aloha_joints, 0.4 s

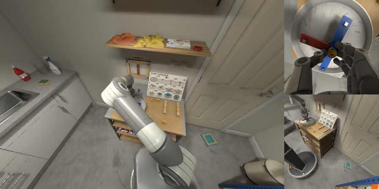R joints -47 61 -44 82 30 66 150, 662 214 963, 0 0 -100, -100 -4 0, 27, tips 0 -25 176, 30 18 177, 0 25 179, -30 17 177. Torso joints 891. Base. Camera 20 150 1759, 67 -6 -74, -9 -100 0
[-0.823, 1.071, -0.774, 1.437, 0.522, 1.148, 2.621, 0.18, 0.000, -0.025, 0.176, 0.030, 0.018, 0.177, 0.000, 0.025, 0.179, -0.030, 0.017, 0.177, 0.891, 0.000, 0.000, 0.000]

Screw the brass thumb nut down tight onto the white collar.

[-0.826, 1.072, -0.779, 1.437, 0.524, 1.151, 2.638, 0.16, 0.000, -0.025, 0.176, 0.030, 0.018, 0.177, 0.000, 0.025, 0.179, -0.030, 0.018, 0.177, 0.891, 0.000, 0.000, 0.000]
